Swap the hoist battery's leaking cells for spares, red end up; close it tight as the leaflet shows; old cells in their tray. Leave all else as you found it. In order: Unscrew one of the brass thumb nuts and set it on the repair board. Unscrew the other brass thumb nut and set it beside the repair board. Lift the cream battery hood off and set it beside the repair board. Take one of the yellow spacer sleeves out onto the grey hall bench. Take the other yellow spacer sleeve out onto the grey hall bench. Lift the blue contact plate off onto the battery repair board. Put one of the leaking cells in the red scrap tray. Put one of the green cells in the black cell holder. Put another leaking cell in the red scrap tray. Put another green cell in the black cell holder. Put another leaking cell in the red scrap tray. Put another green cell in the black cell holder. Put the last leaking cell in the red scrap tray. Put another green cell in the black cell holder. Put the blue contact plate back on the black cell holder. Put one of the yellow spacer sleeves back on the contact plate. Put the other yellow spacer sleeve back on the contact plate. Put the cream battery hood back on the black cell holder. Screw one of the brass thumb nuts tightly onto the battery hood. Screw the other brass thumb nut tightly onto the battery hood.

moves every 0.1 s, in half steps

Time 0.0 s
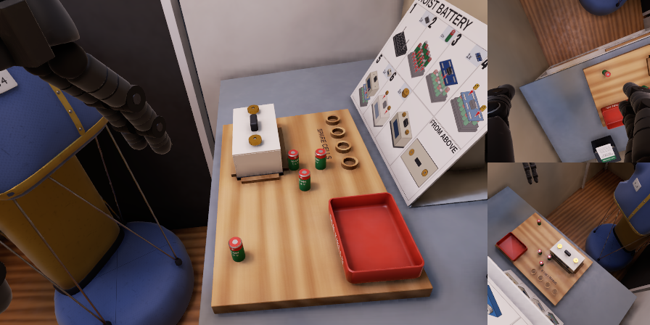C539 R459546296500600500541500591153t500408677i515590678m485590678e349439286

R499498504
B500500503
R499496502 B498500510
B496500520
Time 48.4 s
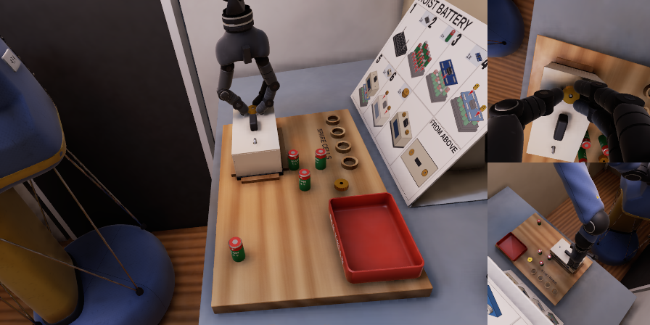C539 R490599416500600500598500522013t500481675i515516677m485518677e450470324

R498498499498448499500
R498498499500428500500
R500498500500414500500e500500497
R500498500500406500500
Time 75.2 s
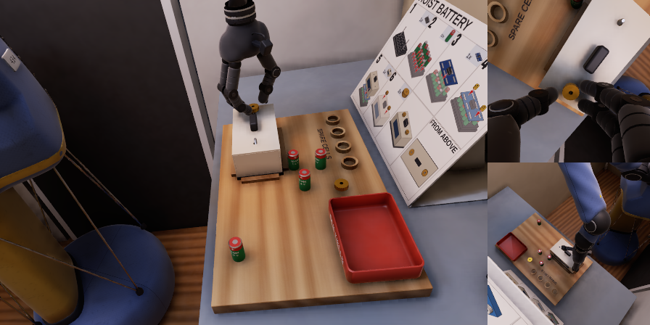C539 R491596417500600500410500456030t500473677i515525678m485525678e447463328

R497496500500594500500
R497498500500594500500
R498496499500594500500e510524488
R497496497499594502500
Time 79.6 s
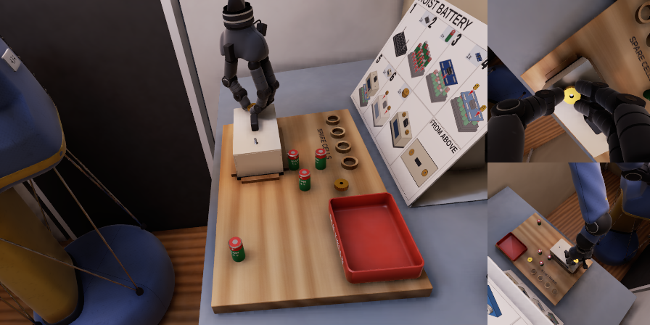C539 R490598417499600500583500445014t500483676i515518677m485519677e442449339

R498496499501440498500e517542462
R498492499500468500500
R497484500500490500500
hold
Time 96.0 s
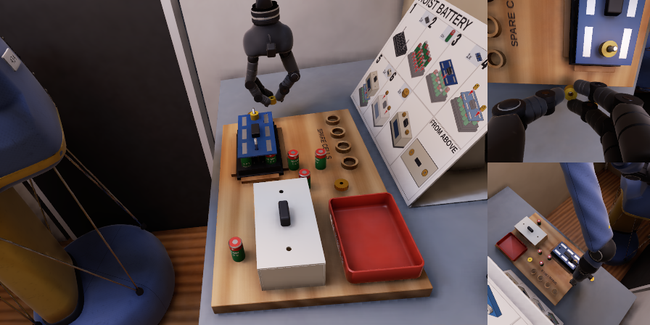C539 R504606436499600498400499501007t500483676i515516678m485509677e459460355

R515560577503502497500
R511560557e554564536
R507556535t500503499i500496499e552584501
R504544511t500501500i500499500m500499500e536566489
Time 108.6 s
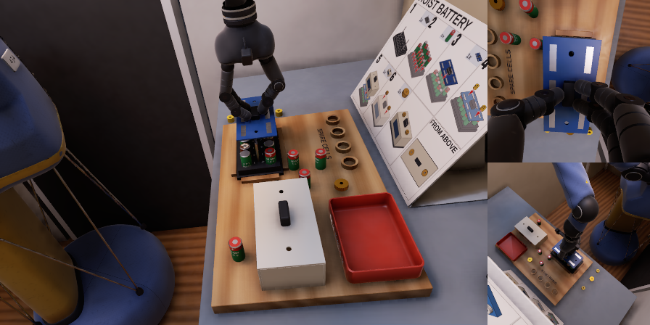C539 R493592403500600500400500499014t500482676i515517678m485517678e442470314

R583498530e541492557
R586510529500498500500
R581526528
R571540525
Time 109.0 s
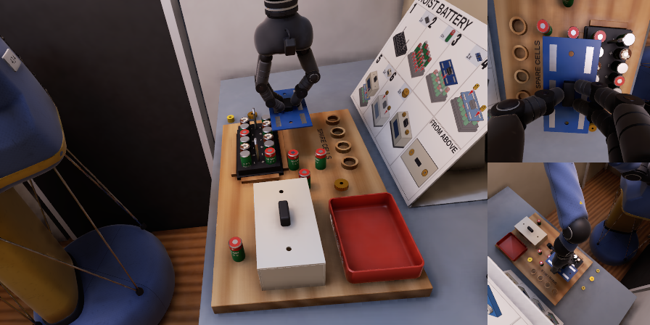C539 R512594408499600499400499498014t500482676i515517678m485517678e451468328

R551562518
R531576511
R512572505
R502558501t500506498i500495498m500495498
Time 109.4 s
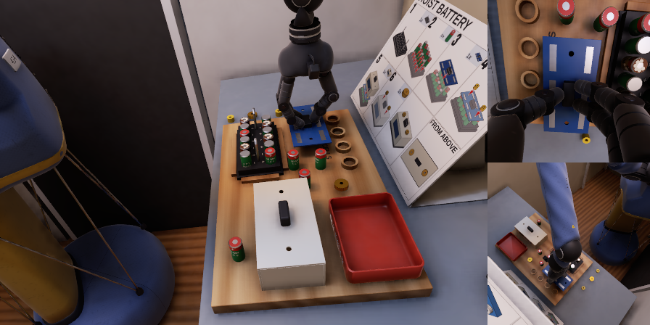C539 R521610411499600499400499498014t500482676i515517678m485517678e459473335

R496542499t500502499i500498499m500498499
R494528500t500499500i500501500m500501500e514528493
R496512499t500498500i500502500m500502500
Rt500497500i500503500m500504500
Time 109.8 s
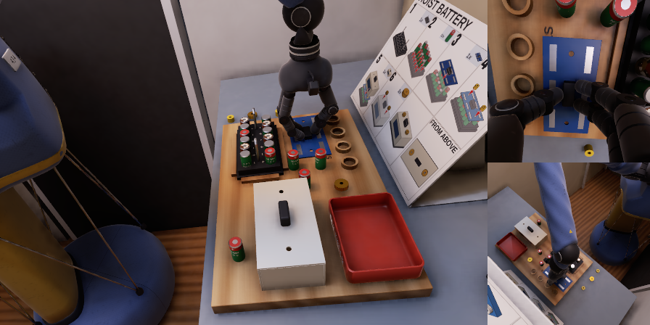C539 R520616411500600499400500498016t500480676i515519678m485519678e462477335

Rt500495500i500505500m500505500
R497500500t500494500i500506500m500506500
Rt500493501i500507501m500506501
Rt500494501i500506501m500506501
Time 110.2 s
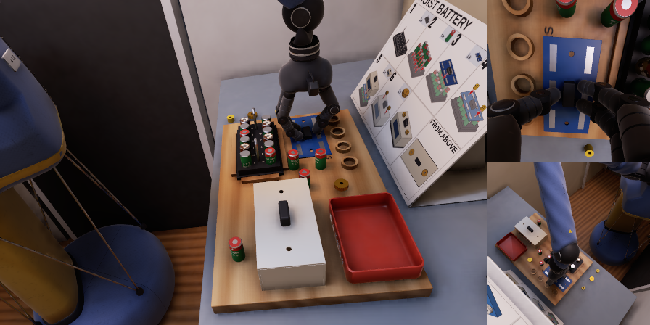C539 R521616411500600499400500498025t500476676i515523677m485523677e462477334

R496496499t500495501i500505501
R493476502t500496501m500504501
R486450504500498500500t500502500i500499500m500499500
R457426510500494500500t500507498i500494499m500494499
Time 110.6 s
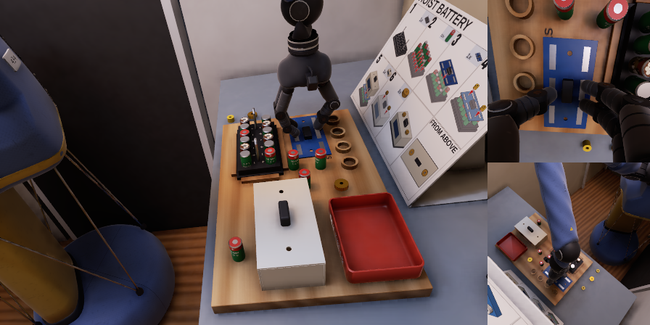C539 R520612411500600500400500498033t500472677i515527678m485527678e460475333

R427418516500490500500t500502500i500498500m500498500
R408420521500486500500t500502500i500498500m500498500
R401432523499484502500t500498501i500501500m500501500
R395456523497484503500i500501500m500501500
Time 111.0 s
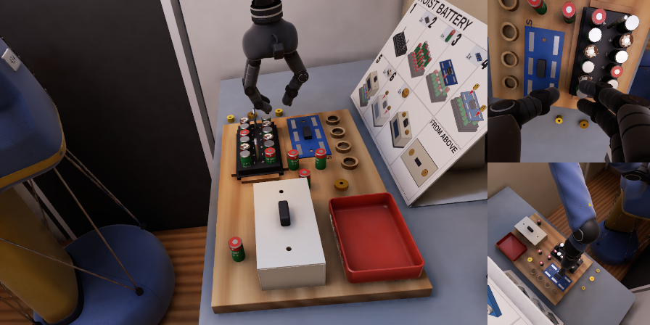C539 R502595415501600500401501488026t500475676i515523678m485524678e450466328

R398478523499484502500e483492486
R418494519500486503500
R445502511500492503500
R473504506
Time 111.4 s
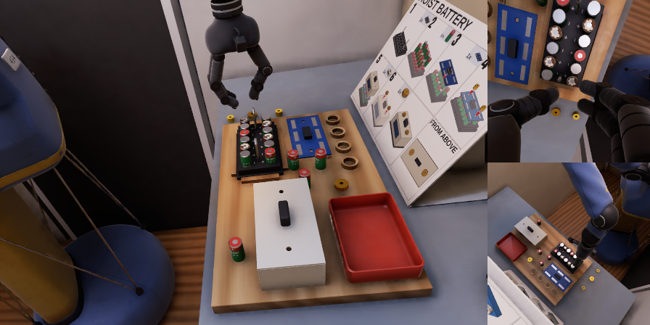C539 R485593419500600500402500479028t500474676i515524678m485524678e447464326

hold
hold
R497496500
R497498500t500502500i500498500m500498500
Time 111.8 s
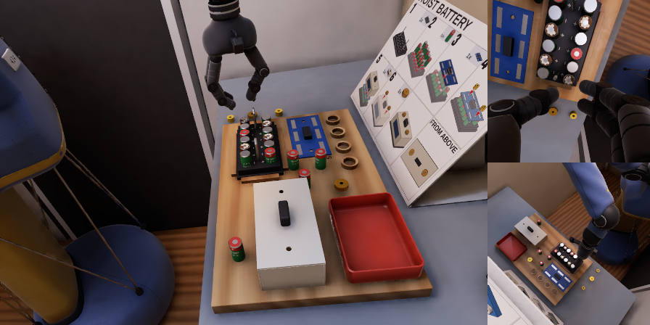C539 R484594419500600500402500479028t500474676i515524678m485524678e447464326

R497508500500498500500m500499500
R496520502m500498500
R496534502t500502500i500499500
R497544500t500499500i500501500m500501500
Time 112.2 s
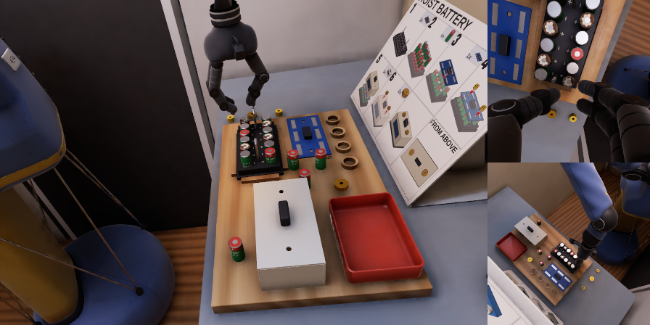C539 R484599420500600499403499478024t500476676i515522678m485523678e449466327

R497542500t500499500i500500501m500500501
R497534500t500499500
R496524502m500499500
R496518502
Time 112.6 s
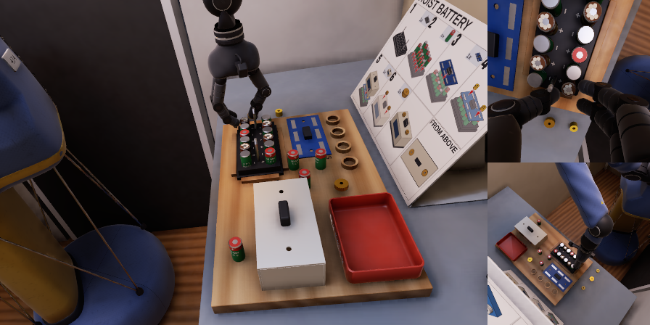C539 R484606420499600499403499478025t500476676i515523679m485523678e453469329

R497508500
hold
hold
Rt500504500i500495499m500496500
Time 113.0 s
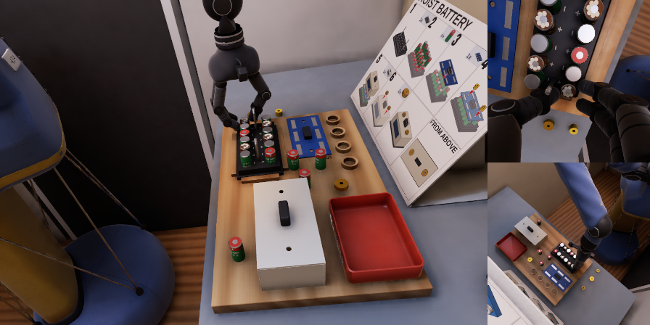C539 R484608420500600499403499478025t500476676i515523679m485522678e453470329

hold
Rt500504500m500496500
Rt500502499m500499499
Rt500504499i500496499m500498499
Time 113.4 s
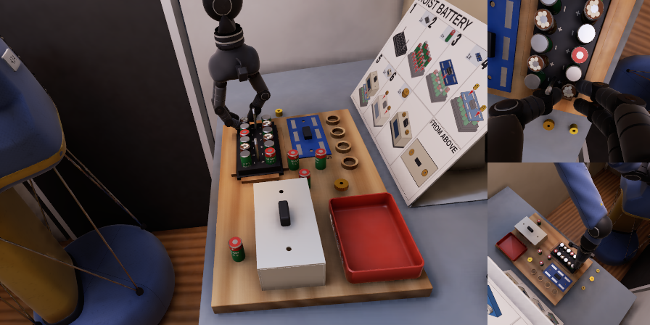C539 R484608420500600500403500478017t500479676i515519678m485518678e453470329

hold
Rm500498500
Rt500503499i500495499m500498500
hold
hold
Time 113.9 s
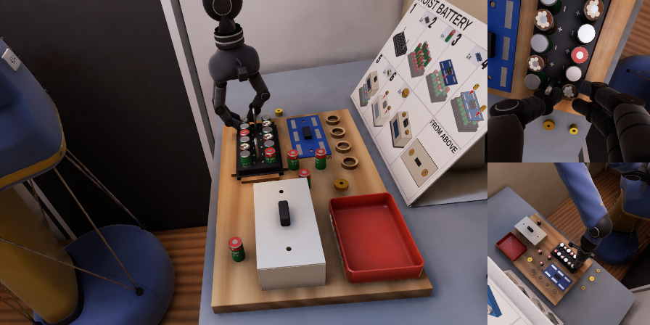C539 R484608420500600500403500478015t500480676i515518678m485516677e453470329

Rt500504499m500499500
R497494500
R497480500
R497462500i500494498m500499500
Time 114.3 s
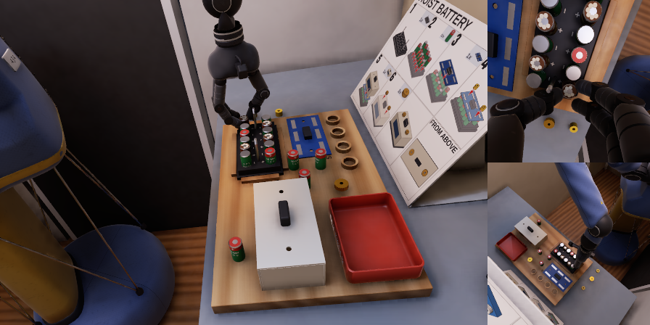C539 R484606419500600500403500478014t500481676i515519678m485515677e453469328

R497440500
R498426499e473480485
R505418488t500503499e468484475
R515424471499502502500i500495498m500501500
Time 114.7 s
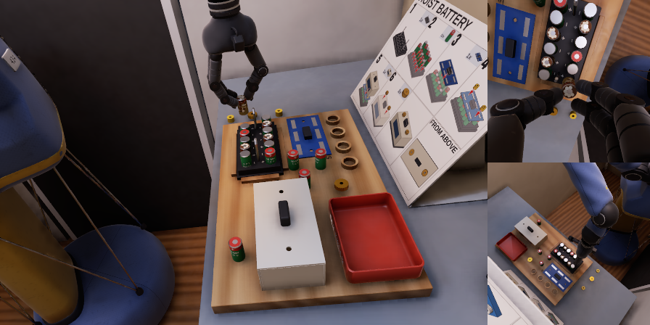C539 R485590417500600500402500478014t500481676i515519678m485514677e446465324

R531452442499504502500t500502499
R543486420500506500500
R549504410500506500500
R547508409497506500500t500504499i500494499m500499500
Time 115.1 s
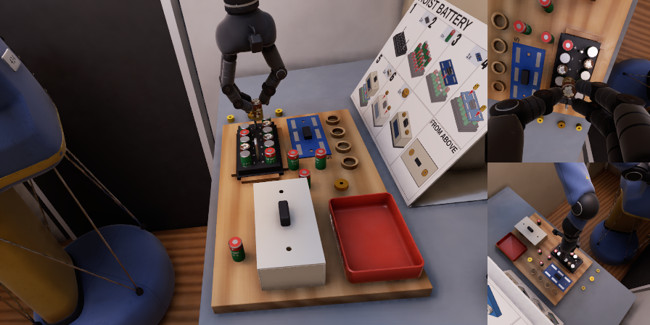C539 R494588400499600501402499482014t500480676i515518678m485515677e439469312

R546508413497506500500e475502471
R546506413498506499500e473496476
R546504410497506497500e479512469
R547506409497506497500t500503499i500495498m500501500
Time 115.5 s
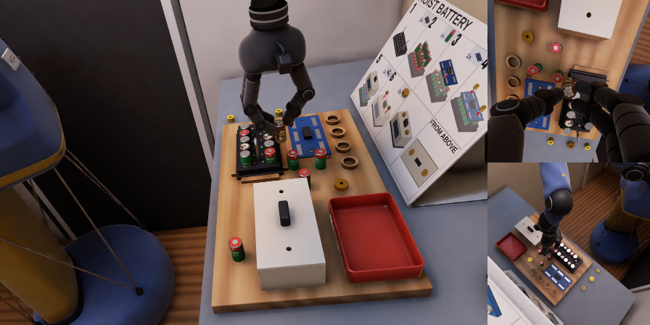C539 R505589381499600501401499486014t500480676i515518679m485514677e434471305

R547508409t500502499i500496498e485504484
R548508412498504499500t500501500m500502501e484484500
R548504412498506499500
R546504410497506497500t500502499
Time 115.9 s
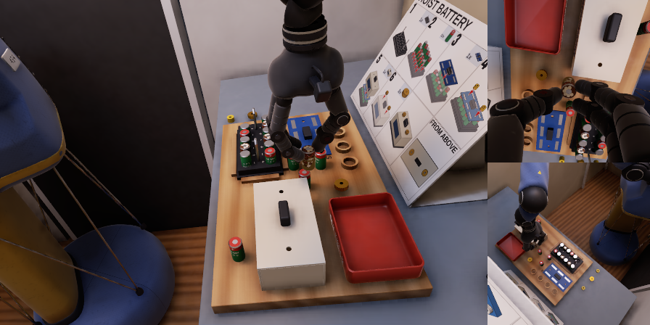C539 R515591361499600501401499490015t500479677i515518678m485516678e430470302

R546508407497506497500t500503499
R549508407498506499500
R549508410498506499500
R548508412497506497500
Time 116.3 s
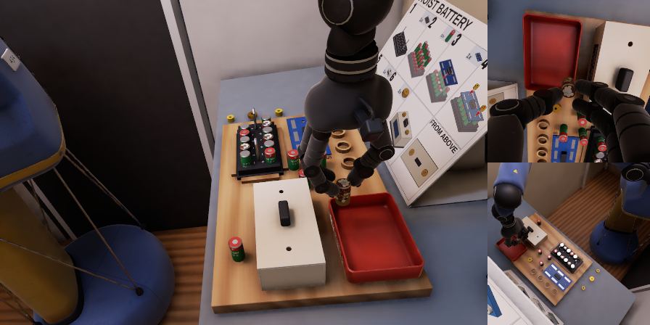C539 R526594341499600501400499494015t500480677i515518678m485516678e429473299

R546506413497506497500
R542506418498506499500
R532506435
R521502457
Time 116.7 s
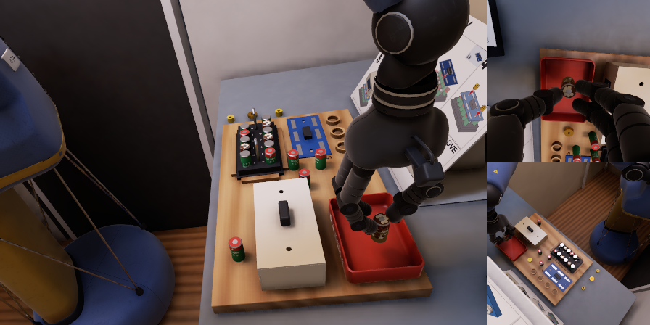C539 R535596325499600501400499497015t500480677i515518678m485516678e432476299

R508498478497502497500
hold
hold
hold
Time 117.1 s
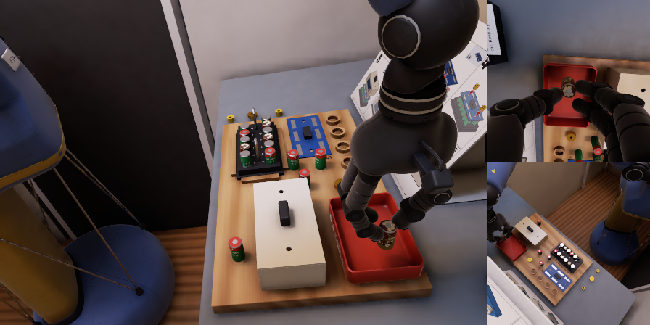C539 R536596323500600500400500498015t500480677i515518678m485516678e432476299

hold
hold
R499496502
hold
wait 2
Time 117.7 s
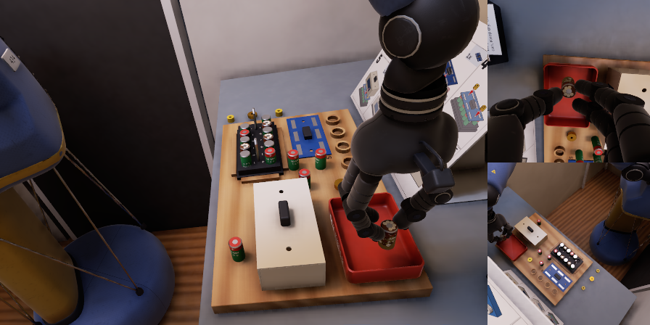C539 R536596323500600500400500498015t500480677i515518678m485516678e432476299

R494502500
R491512498
R493530496
R496540499
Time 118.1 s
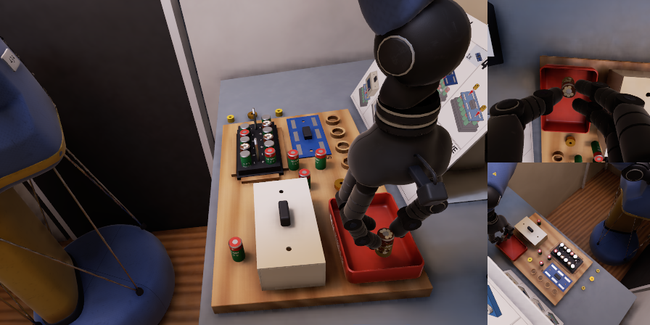C539 R535601323499600500400499498015t500480677i515518678m485516678e432478298

R497540500
R497532500
R497524500
R497516500t500502499i500497499
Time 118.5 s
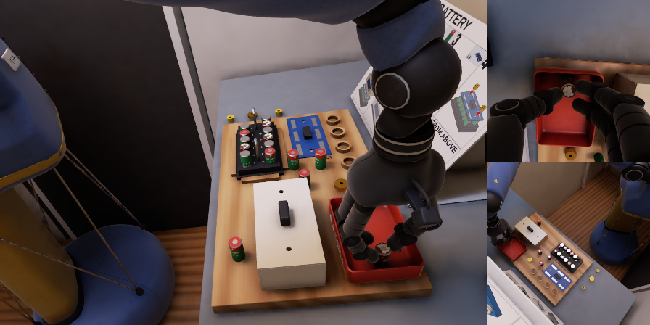C539 R535609322499600500400499498015t500480677i515518678m485516678e434482297

R499508502t500501500i500499500
Rt500499500i500501500m500501500
R496496502t500498500i500502500m500503500
Rt500496500i500504500m500504500
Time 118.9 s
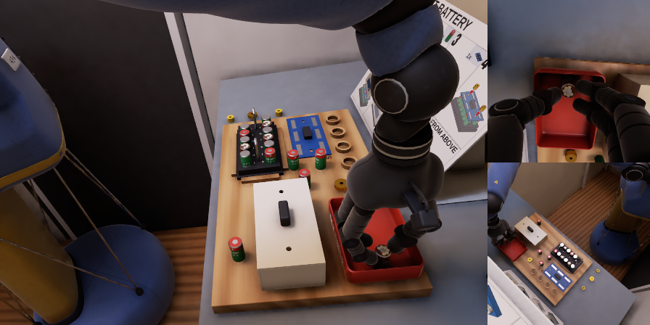C539 R535610323500600500400500498018t500478677i515519678m485517678e434483297

Rt500496500i500504500m500504500
Rm500504500
Rt500499500m500503500
Rt500501500
hold
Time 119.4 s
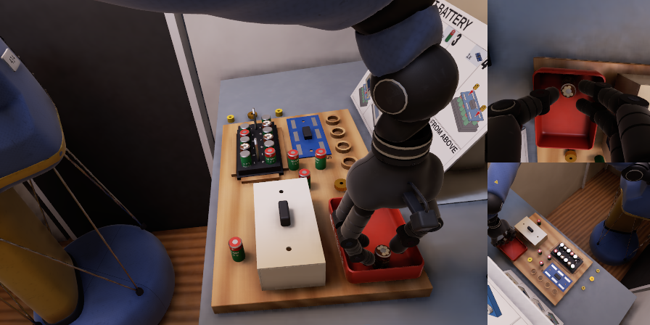C539 R535610323500600500400500498025t500475677i515523678m485522678e434483297

hold
R496472505t500499500m500501500
R491452513t500499500
R476450546
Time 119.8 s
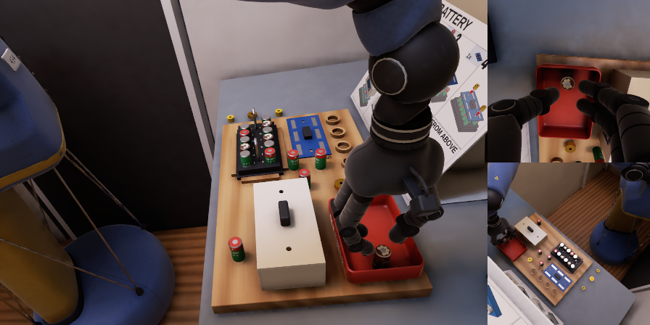C539 R534604325500600500400500498026t500475677i515523678m485523678e433480297

R459466581499498502500
R452480598
R448488606500496500500
R445490606502496501500
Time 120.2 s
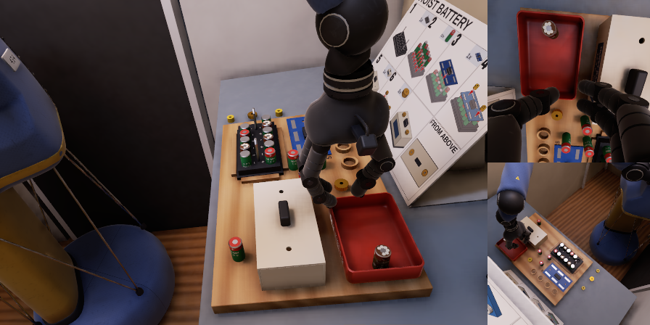C539 R524600347500600499400500496026t500475677i515523678m485523678e432476299

R446488604
R449490604502498501500
R454494593502496501500
R466508563
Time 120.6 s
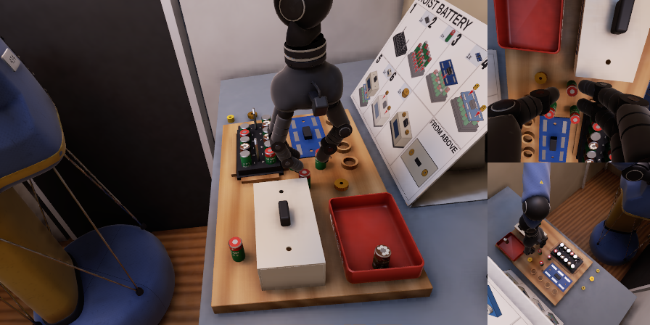C539 R514599367500600498400500494026t500475677i515523678m485523678e434473303

R481520534
R492518512
hold
hold
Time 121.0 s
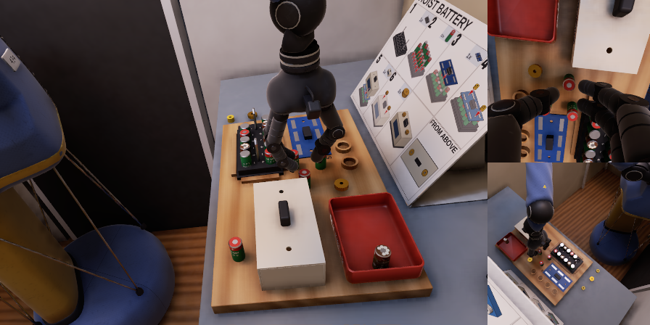C539 R513602370499600499400499494026t500475677i515523678m485523678e436474304

hold
R496508505501500498500
R496522505
R496528505
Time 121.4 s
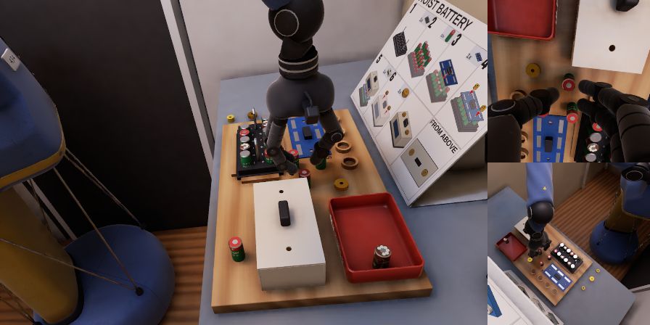C539 R513606370500600500400500494026t500475677i515523678m485523678e437475304

R497526503
R497522500
R497516500
R497508500
